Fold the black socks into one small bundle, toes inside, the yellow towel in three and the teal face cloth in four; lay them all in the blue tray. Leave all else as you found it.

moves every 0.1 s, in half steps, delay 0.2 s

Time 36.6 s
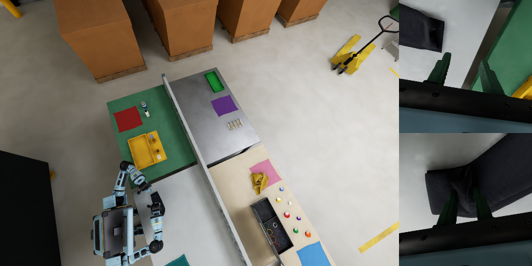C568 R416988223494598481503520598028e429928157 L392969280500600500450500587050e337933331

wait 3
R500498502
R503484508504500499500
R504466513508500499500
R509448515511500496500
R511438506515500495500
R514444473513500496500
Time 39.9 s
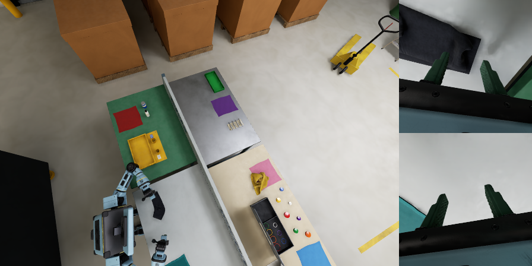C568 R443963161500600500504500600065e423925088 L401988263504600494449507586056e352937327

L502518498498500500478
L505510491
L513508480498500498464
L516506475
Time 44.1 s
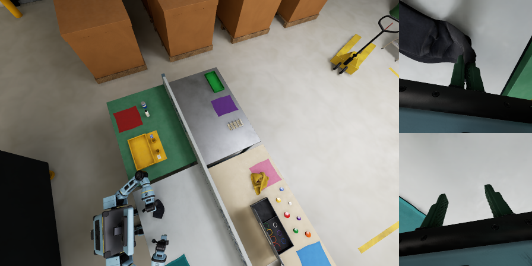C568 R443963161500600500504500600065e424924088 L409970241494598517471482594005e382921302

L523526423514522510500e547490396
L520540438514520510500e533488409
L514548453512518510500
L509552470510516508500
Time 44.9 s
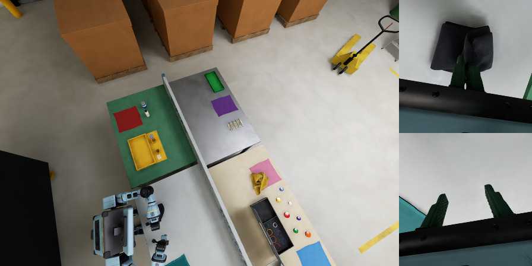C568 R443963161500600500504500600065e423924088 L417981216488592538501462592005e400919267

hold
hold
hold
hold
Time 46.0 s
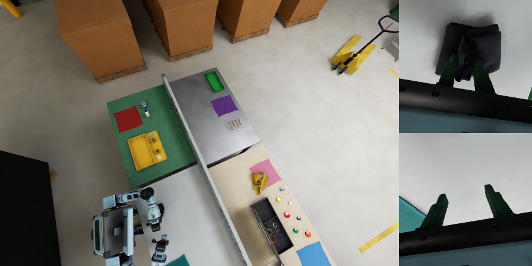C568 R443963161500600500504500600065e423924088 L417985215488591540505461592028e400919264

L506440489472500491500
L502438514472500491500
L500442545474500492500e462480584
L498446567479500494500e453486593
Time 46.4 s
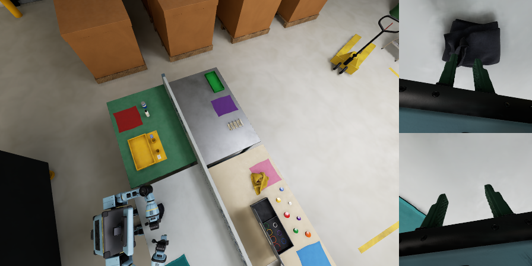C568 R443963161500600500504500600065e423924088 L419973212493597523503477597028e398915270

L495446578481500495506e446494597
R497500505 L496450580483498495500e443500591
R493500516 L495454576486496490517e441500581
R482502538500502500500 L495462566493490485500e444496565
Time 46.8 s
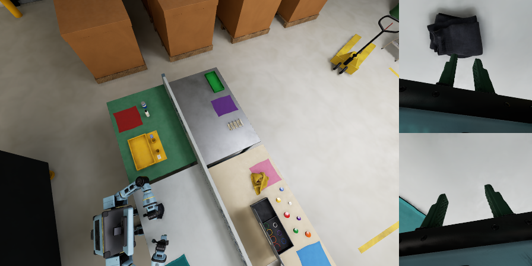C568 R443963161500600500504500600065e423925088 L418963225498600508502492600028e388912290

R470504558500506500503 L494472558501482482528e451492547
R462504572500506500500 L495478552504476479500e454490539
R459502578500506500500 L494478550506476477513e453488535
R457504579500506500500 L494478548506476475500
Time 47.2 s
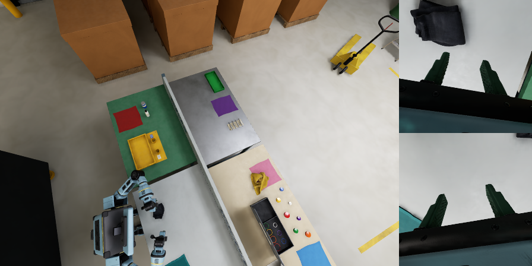C568 R438964171500600500507500600068e426923094 L416954241510599503492498600056e375912304

R457504579500506500500 L494478548506476475510e460498529
R459504578500506500500 L493478550506476477500e464506529
R459504578500506500500 L493478550506474477512
R459504578502506502500 L494476550506474475500
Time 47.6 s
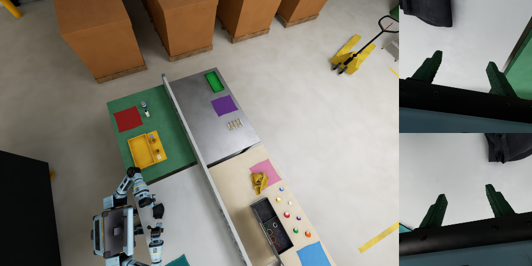C568 R428965188501600500511500599068e430919109 L415949251527596511473497596078e366910312

R459504576502504502500e499488575 L494476548506476477500e474514523
R468504562500504500500 L493482540505482481500
R477502545 L495488529504486487500
R488500522 L498492514503492493500
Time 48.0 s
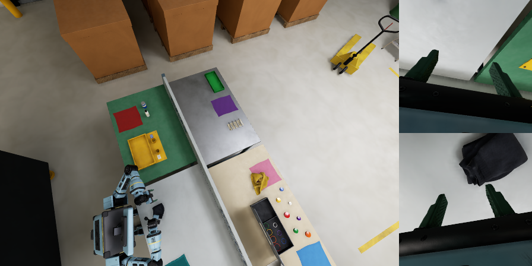C568 R420965203500600500514500599068e431917126 L414944261540590520457499590091e358912317

hold
hold
hold
R500516500502500500503
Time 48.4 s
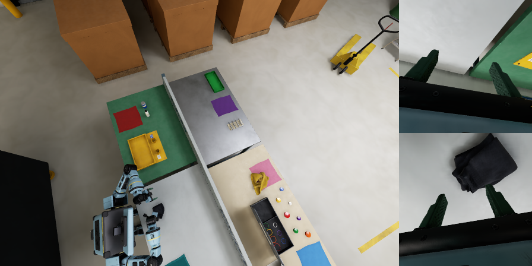C568 R417966209500600500516500599068e431916133 L413943265544587524451500587091e356913319

R502536500504500501500
R502556500506500501500
R502570498506500499500
R502574498506502499500e510536490
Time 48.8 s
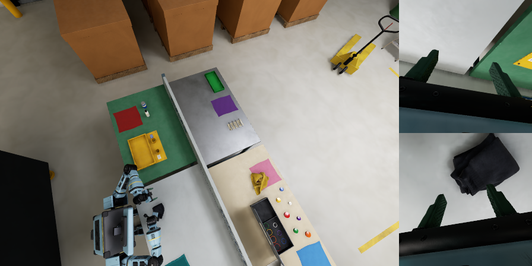C568 R417971209500600502516498599071e431918132 L413943265544587524451500587091e356913318

R502568500506502501500e510536488
R502556500506500501500e507526491
R502542500e505518495
R500528500e504516497
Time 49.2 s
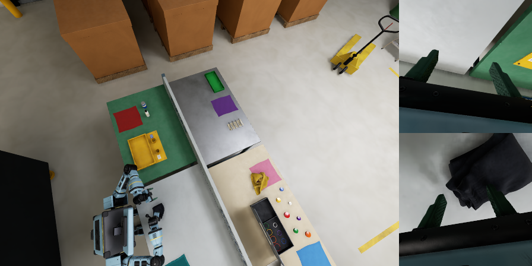C568 R418986209500600507516493598071e434926130 L413942265544587524451500587091e356913318

R500518500
R500510500
hold
hold
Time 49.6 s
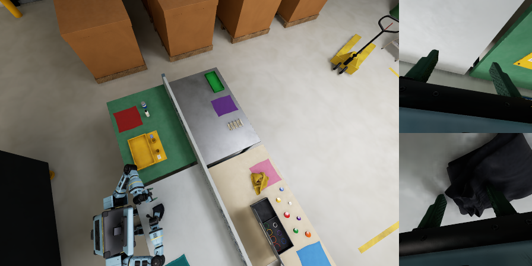C568 R418991209500600508516492598071e435930129 L413943265544587524451500587091e356913318

R500504498498500500460
R500504498498500500460
R502506498498500500460
R502506498496500501490
R499506496496500501490
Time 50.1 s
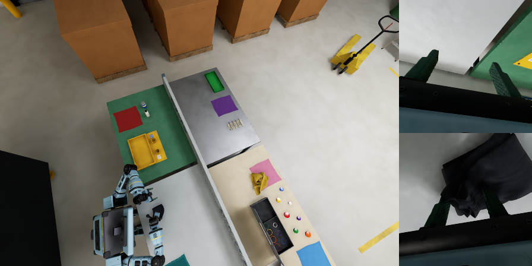C568 R418991209500600509516491598049e435930129 L413943265544587524451500587091e356913318

R500506498498500500490
R500506500498500500490
R500508498498500500490
R499508496498500500490
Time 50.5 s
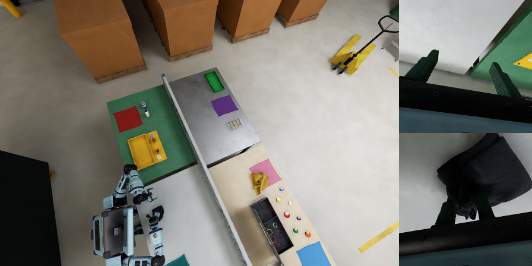C568 R418991209500600509516491598024e435930129 L413943265544587524451500587091e356913318

R501508496496500501490
R502508498496500501490
R500508498498500500491
R500508498498500500493
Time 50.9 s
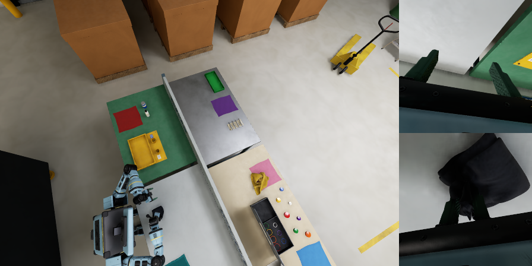C568 R418991209500600508516492598017e435930129 L413943265544587524451500587091e356913318

R500508498498500500494
R500508498498500500495
R499508496498500500495
hold
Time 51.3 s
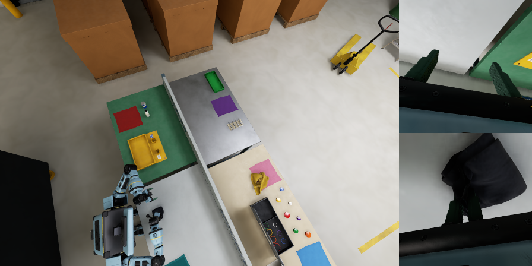C568 R418991209501600509516491598010e435930129 L413943265544587524451500587091e356913318

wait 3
R500490498494500501500
R500470498
R500446500494500499500
R502426498492500499500
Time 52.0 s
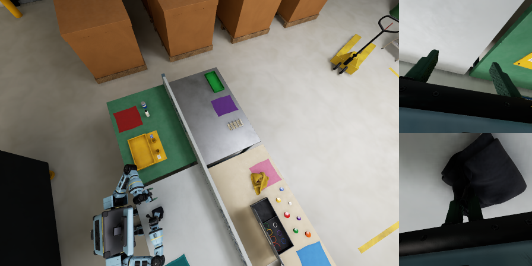C568 R418990209500600507516493598009e435929129 L413943265544587524451500587091e356913318

R503416493492500499500
R508418486492500501500e487456496
R519422470e486456476
R529424454498500500500e488466453
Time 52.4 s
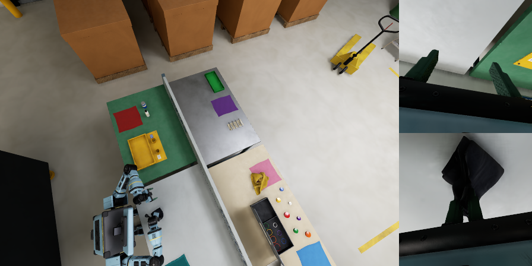C568 R418976208501600503516497599009e433922131 L413943265544587524451500587091e356913318

R533426444
R536428441
R539444432
R541462424498498500500
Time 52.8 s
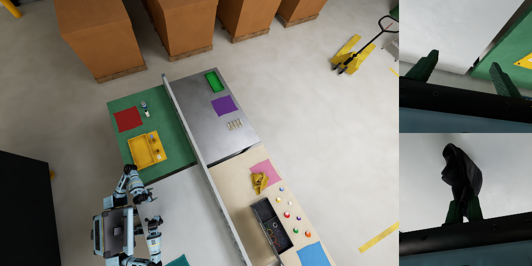C568 R424959199500600501516499599009e430914122 L413943265544587524451500587091e356913318

R544478417e486502429
R548486412498498498500
R548488412500498498500
R548488412
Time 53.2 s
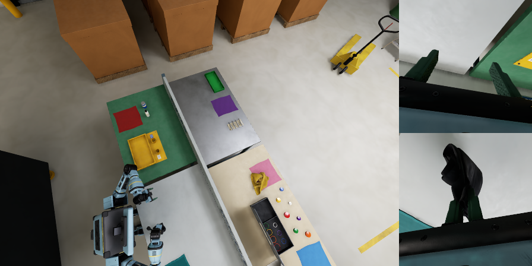C568 R433949183500600501515499599009e427913108 L413943265544587524451500587091e356913318

R548488412498498500500
R548486412e478512445
R548486412498498500500e474510446
R546488415500496498500e476508454
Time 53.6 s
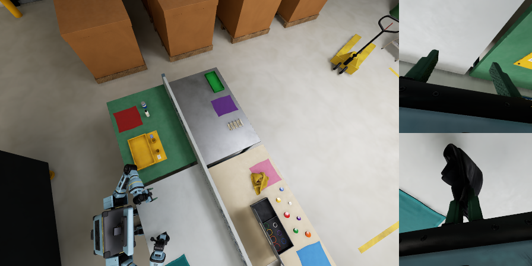C568 R443946164500600501513499599009e424917093 L413943265544587524451500587091e356913318

R539492430
R528492450
R514496475498500500500
hold
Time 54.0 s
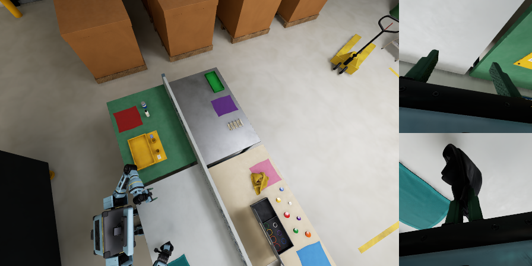C568 R453944146500600501512499599009e419920083 L413943265544587524451500587091e356913318

R500500500
hold
hold
hold
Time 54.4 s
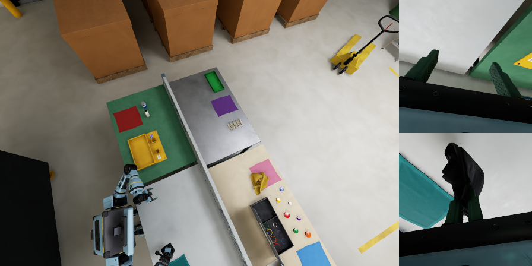C568 R455943143500600500512500599009e418920082 L413943265544587524451500587091e356913318

hold
hold
hold
hold
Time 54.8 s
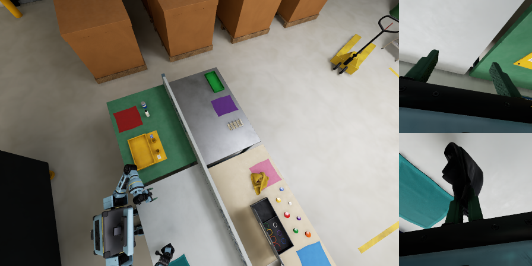C568 R455943143500600500512500599009e418920082 L413943265544587524451500587091e356913318

hold
hold
hold
hold
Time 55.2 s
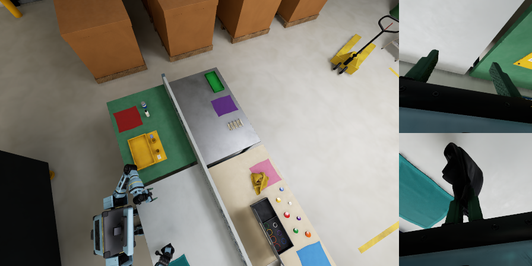C568 R455943143500600500512499599009e418920082 L413943265544587524451500587091e356913318

hold
hold
hold
hold
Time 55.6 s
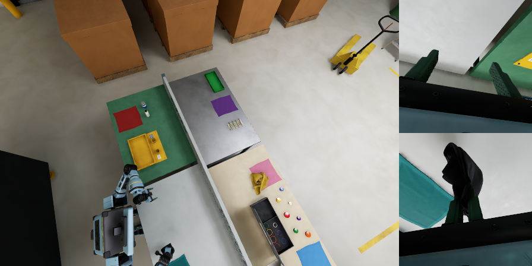C568 R455943143500600500512500599009e418920082 L413943265544587524451500587091e356913318

hold
hold
B500499500
B501497500
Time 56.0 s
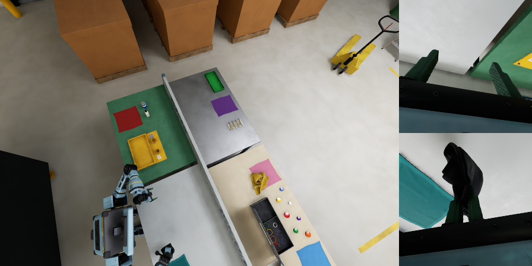C568 R455943143500600500512500599009e418920082 L413943265544587524451500587091e356913318

B502493499
B503490499
B503487499
B504484498
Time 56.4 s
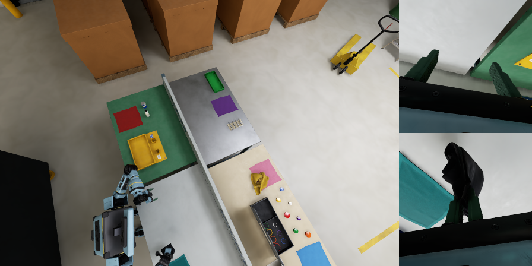C568 R456943141500600500512500599009e419920081 L414943263544587524451500587091e357913317

B505481498
B506479498
B507477497
B507474497
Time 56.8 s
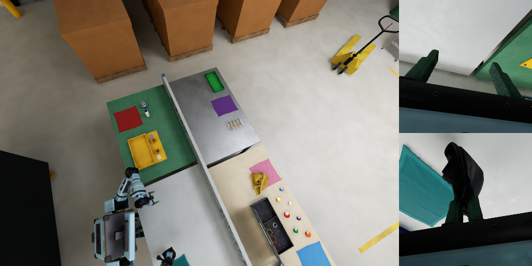C568 R459943133500600500512500599009e422920074 L418943256544587524452500588091e361913311

B507471497
R500500498 B508469497
B509468496
B510466496
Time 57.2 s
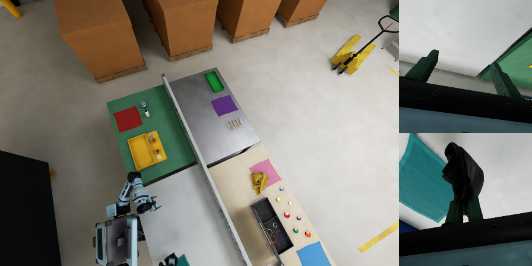C568 R464943121500600500513500599009e426920063 L425943244544587524453500588091e367913300

B510465496
B510463496
B510462496
B510462496
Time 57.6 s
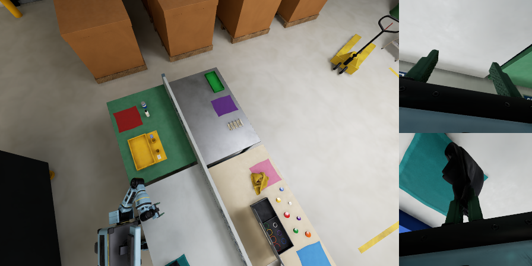C568 R472943106500600500514500599009e433920048 L433943229544587523454500589091e376913286

B510461495
B511461495
B511461496
B510461496
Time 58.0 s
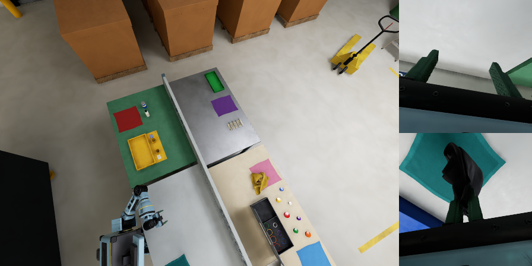C568 R479943088500600500516500599009e439920031 L442943212545587522455500589091e386913270

B510461496
B510462496
B510464496
B510465496
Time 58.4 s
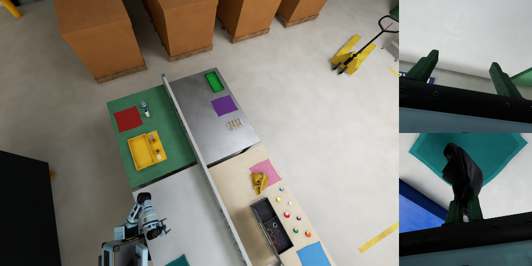C568 R486943071500600500517499599009e446920014 L451943195545587522456500590091e396913254

B510466496
B509468496
B508470497
B507472497
